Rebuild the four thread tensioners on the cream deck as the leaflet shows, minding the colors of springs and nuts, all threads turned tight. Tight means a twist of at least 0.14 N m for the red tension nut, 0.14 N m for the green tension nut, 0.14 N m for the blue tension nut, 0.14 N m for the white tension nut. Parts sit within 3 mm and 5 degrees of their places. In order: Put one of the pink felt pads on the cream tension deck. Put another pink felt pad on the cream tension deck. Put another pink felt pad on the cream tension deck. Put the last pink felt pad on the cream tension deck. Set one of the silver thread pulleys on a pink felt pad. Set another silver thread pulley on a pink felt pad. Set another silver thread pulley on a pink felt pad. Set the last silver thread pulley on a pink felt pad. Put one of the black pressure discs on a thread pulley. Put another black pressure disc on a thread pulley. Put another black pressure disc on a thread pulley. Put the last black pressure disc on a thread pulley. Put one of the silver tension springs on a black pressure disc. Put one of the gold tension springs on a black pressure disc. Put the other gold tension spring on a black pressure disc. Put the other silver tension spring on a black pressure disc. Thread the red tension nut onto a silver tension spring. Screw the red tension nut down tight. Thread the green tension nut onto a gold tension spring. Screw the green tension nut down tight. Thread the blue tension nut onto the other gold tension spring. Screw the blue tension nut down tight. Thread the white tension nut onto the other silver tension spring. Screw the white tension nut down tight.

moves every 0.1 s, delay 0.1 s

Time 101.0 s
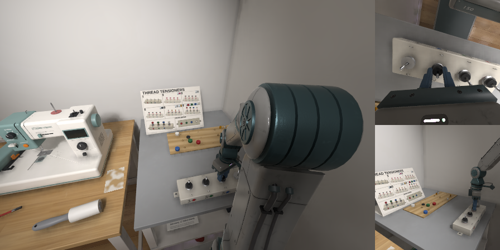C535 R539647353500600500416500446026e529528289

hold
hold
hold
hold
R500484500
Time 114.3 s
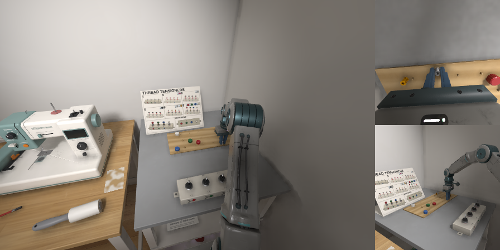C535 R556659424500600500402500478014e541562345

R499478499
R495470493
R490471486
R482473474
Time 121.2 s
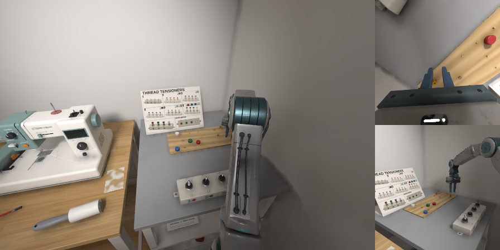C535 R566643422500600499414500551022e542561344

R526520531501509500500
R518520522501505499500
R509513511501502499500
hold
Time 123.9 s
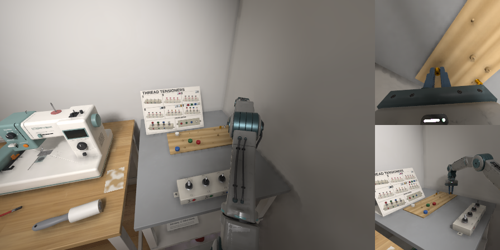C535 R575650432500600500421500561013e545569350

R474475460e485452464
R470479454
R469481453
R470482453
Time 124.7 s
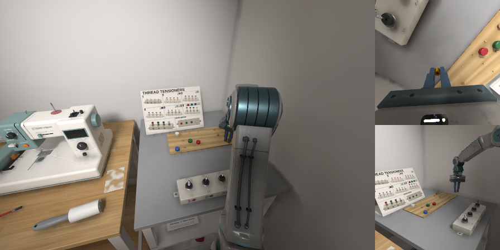C535 R552633397500600501421500561013e532537316

R469494451
R469497451
R469498451
R469498451
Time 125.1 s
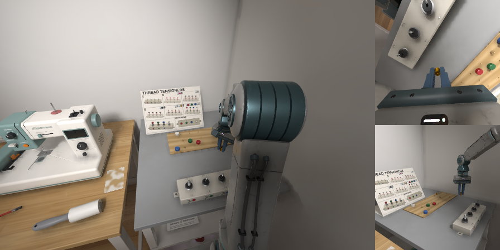C535 R539631377500600501421500561013e527530298

R469498451
R469500453
R471504456
R477509465499500500500
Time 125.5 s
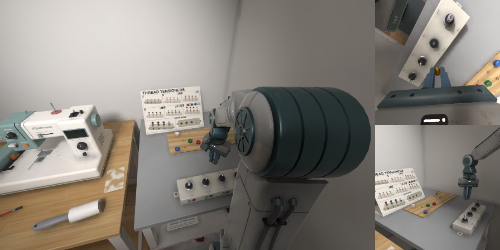C535 R527631360500600501421499561013e526528284

R485513475
R493510487
R497504496
hold
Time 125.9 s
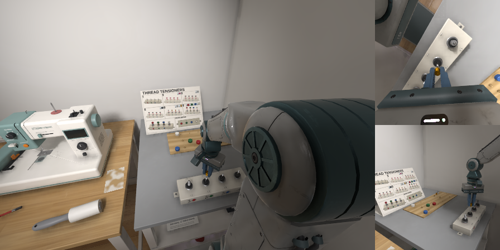C535 R520635349500600500421500561013e526527276

hold
hold
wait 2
R500506500
R500511500
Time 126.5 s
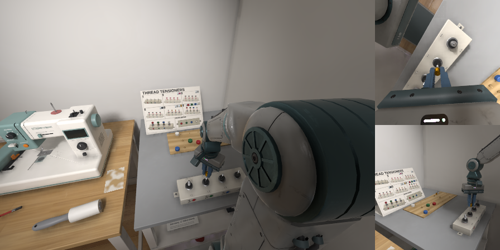C535 R520635349500600500421500561013e526527276

R500512500
R500509500
hold
hold
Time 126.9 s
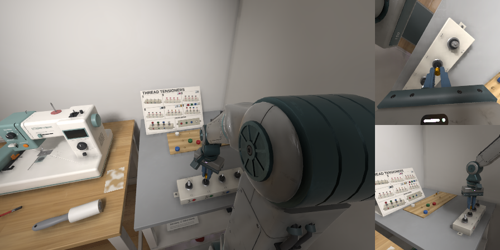C535 R520639349500600500421500561013e525527279

R500500500
hold
R500501500
R500508500
R500514500
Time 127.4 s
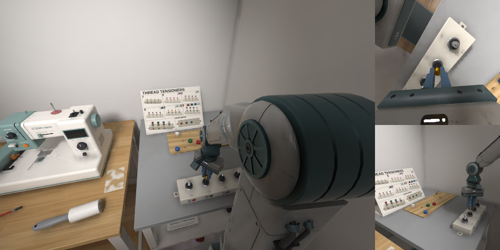C535 R520641349500600500421500561013e525527280

R500514500
R500510500
R500505500
R500502500500500500510
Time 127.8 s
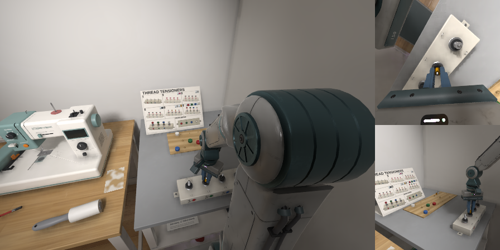C535 R520645349500600500421500561013e525528284

R500500500500500500509
hold
hold
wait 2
R500485501
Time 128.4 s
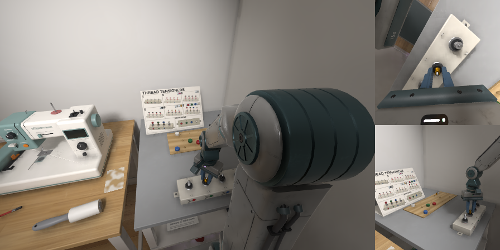C535 R520645349500600500421500561022e525528284

R501472503
R505471514501500499500
R510481529502500499500
R515491545502500498500
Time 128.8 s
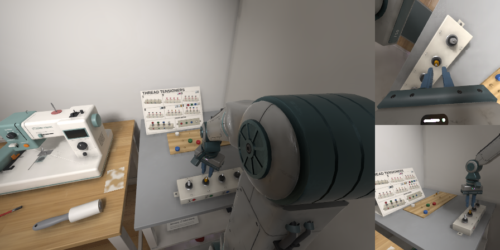C535 R521636353501600501421500561022e525527280

R518496553503500497500
R519500557504500497500
R519502558505500497500
R519503558505500497500
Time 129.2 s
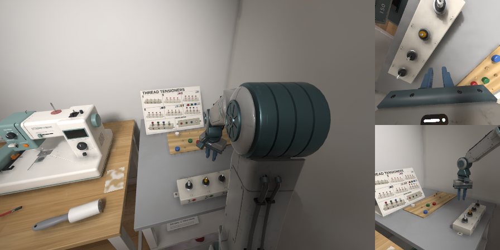C535 R530634377505600506421500561022e525530298

R519504558505500497500
R519504558505500497500
R519503558505500497500
R519504558505500497500
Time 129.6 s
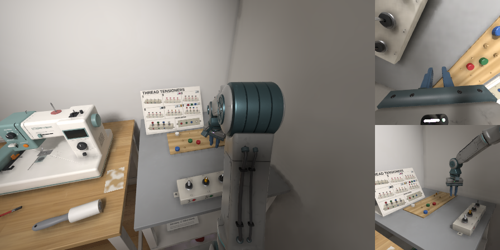C535 R537636398509599511421500561022e526535311

R519506557505500497500
R520508557505500497500
R519508557505500497500
R519509558505500497500
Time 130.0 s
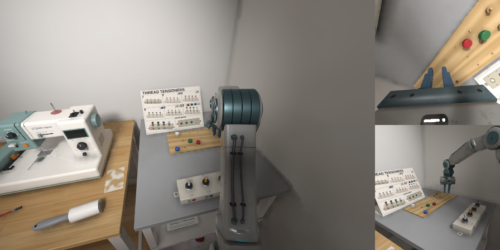C535 R546639424513598517421500561022e528548333

R519509558505500497500
R520509557505500497500
R519509557505500497500
R519511556505500497500
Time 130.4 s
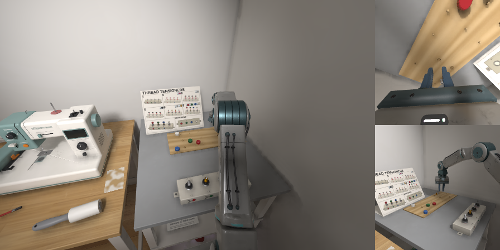C535 R554642447517596523421500561022e531565349

R518514554505500497500
R516518543
R511519530502500498500
R505513515502500499500
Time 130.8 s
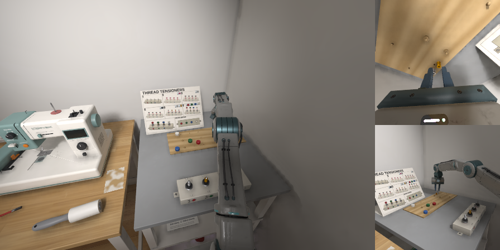C535 R560649464520594526421500561022e535589362

hold
hold
hold
R500500501
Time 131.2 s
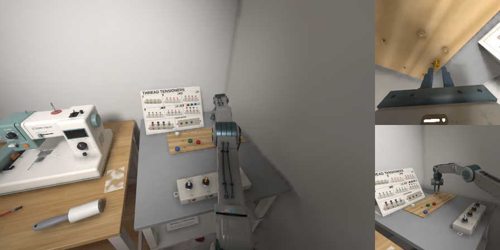C535 R560650466521594527420500561022e535590363

hold
hold
hold
R501509500
R501517501
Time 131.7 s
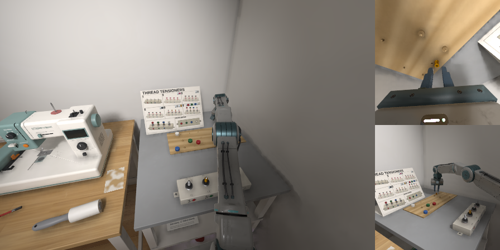C535 R560650466521594527420500561022e535591363

R501520500
R500515500
R500508500
hold
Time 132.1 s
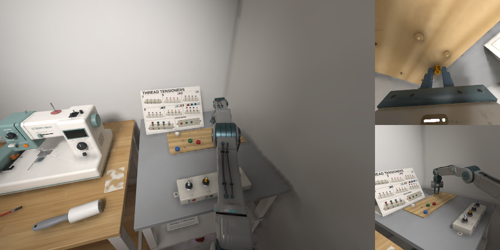C535 R561657466521594527420500561022e535593363

R500500500
R500499499500500500478
hold
R500500500
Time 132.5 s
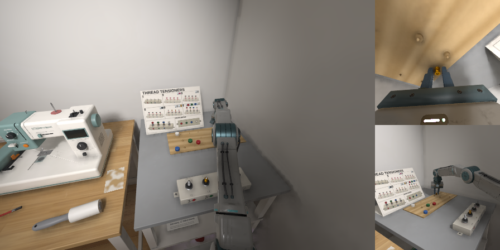C535 R561657466521594527420500561013e535592363

hold
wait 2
R500489500
R500478498
R498471489
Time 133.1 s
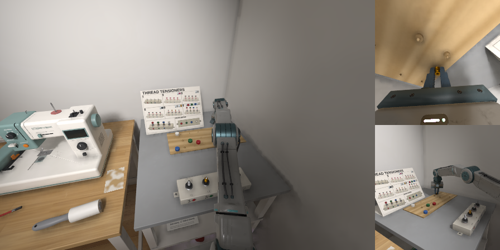C535 R560656466521594527420500561013e535592363

R495472478
R492474463
R490478452e492434461
R489482445e493439457
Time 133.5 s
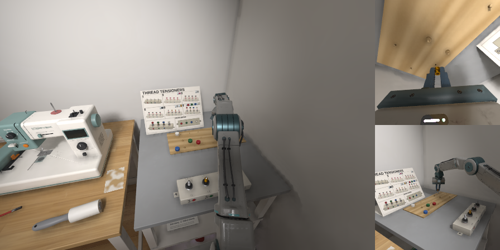C535 R559644455521594528421500561013e532568351

R489485444
R490487444
R490486444
R490486445
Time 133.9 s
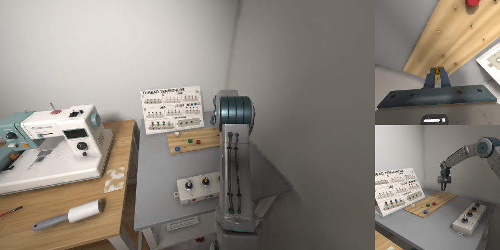C535 R554637433521594528421499561013e529548333

R490487445
R490490444
R490492443499500499500
R490494444
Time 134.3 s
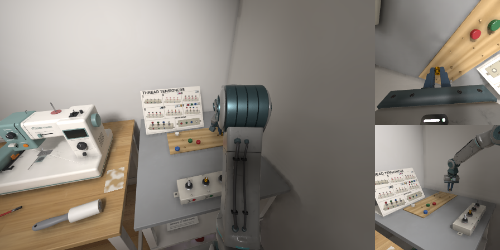C535 R550633410520594528421499561013e526536313

R490496444
R490497443
R491497443
R490497444
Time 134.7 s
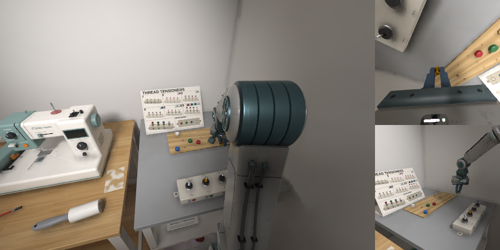C535 R545631387521594528420499561013e525529293

R490498444
R490499445
R491502447
R493508458
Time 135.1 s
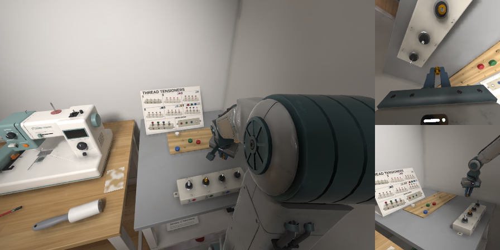C535 R541630364521594528420499561013e528527271

R495512470
R498510485
hold
R500500500
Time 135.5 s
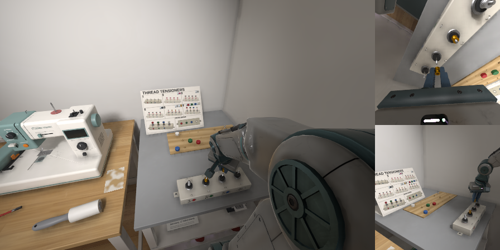C535 R539634353521594528421500561013e528527265

hold
hold
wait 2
R500506500
R501511500
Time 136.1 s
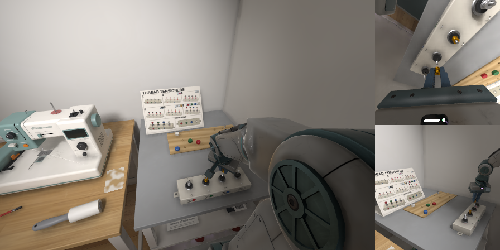C535 R539634353521594528421500561013e528527266

R501512500
R500509500
hold
hold
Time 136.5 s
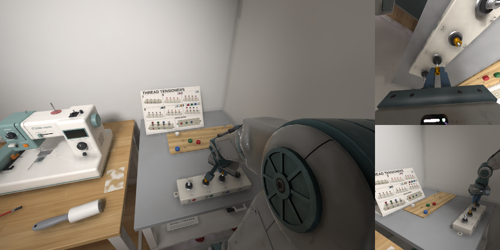C535 R539638353521594527421500561013e527527269

hold
hold
R500508500
R500515500
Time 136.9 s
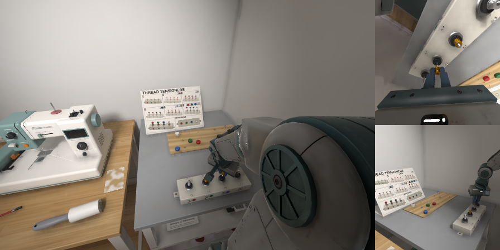C535 R539639353521594528421500561013e527527270

R500516500
R500510500
R500505500
R500502500500500500510
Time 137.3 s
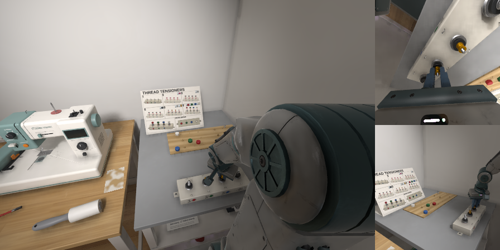C535 R539644353521594527421500561013e527527274

hold
hold
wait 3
R500485501
R501472504
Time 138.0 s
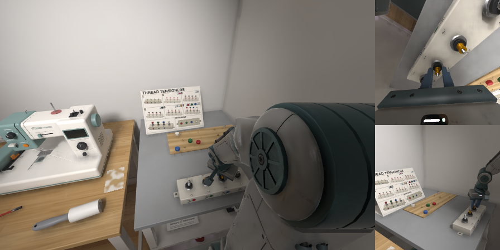C535 R539644353521594527421500561023e527527274

R504471515500498500500
R508481530500495500500
R511490545500492499500
R513494553501490499500
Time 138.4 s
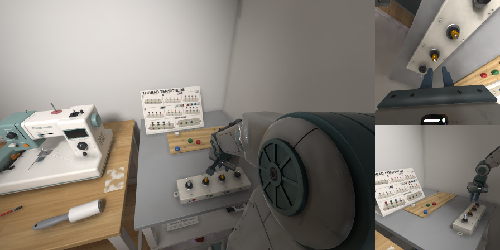C535 R541634359520594528419500558023e527527272

R514498557502489499500
R515500558502489500500
R514501557502489500500
R514501557502489499500
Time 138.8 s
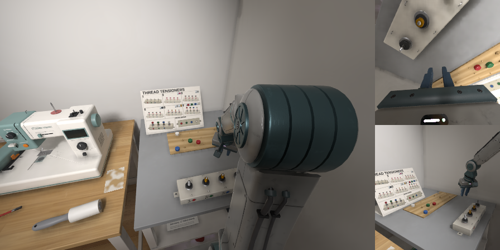C535 R547633385516593532410500544023e526530296

R514501557502488499500
R514502558502488500500
R515503557502489500500
R514505557502489500500
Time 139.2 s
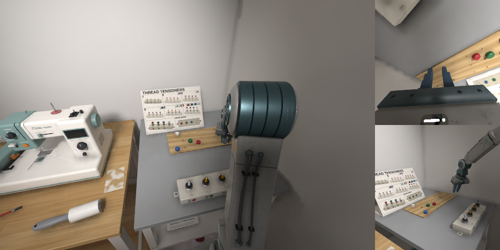C535 R554634408511593536404500529023e530537315

R513508556502489500500
R514510556502489500500
R514511556502489500500
R514510556502488500500
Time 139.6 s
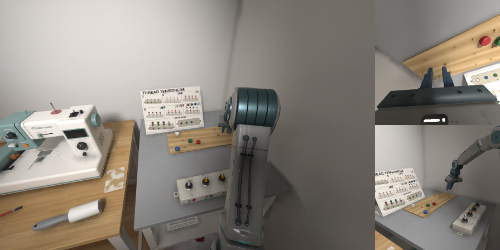C535 R560637431505592539401500513023e538548332

R514511556502488500500
R514512556502489500500
R513514555503489500500
R513516552503490500500
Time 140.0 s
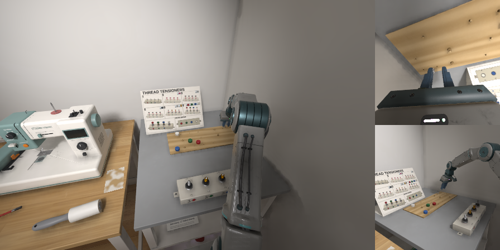C535 R565641451500592540400500499023e545562345

R511519541502493501500
R508520528501496501500
R504513514501498500500
hold
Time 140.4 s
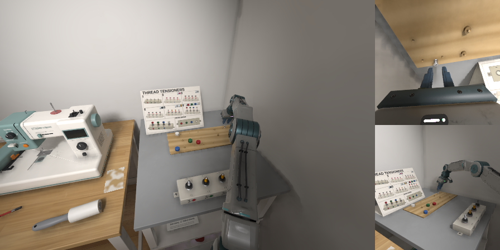C535 R569649467494591541401500488023e550587358

R500499501
hold
hold
hold
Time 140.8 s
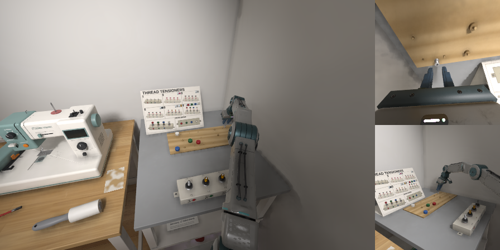C535 R569650469494591542401500487023e551590359

hold
R500509500
R500517501
R500520500
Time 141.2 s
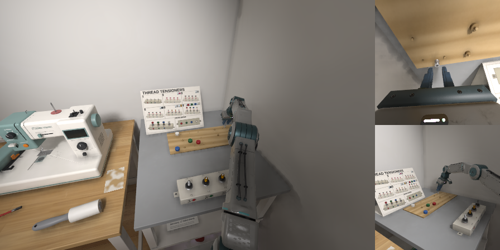C535 R569652469495591542401500487023e551590359

R501514500
R500508500
hold
hold
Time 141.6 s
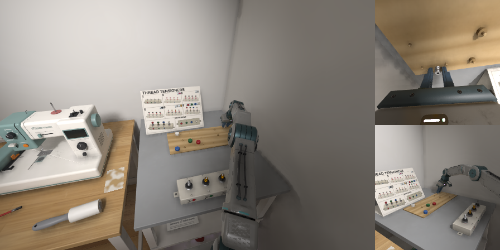C535 R569657469494591542401500487023e551592360

R500499499
R500500499500500500477
R500500500
hold
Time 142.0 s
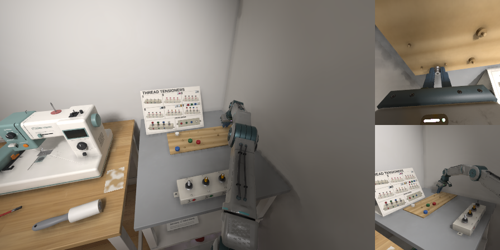C535 R569657469494591542401500487013e551592360

hold
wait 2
R500489500
R500478498
R499470490
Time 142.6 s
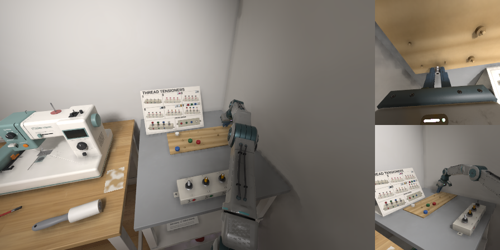C535 R569653469494591542401500487014e551590359

R498471480
R497474465500499500500
R495478453
R494480446499498500500
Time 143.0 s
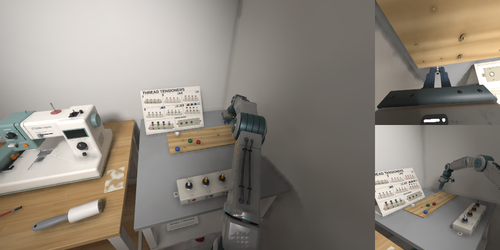C535 R568643456494590543401500486014e551569348

R494483445499498500500
R495485445
R495485444499499500500
R494485444499498500500
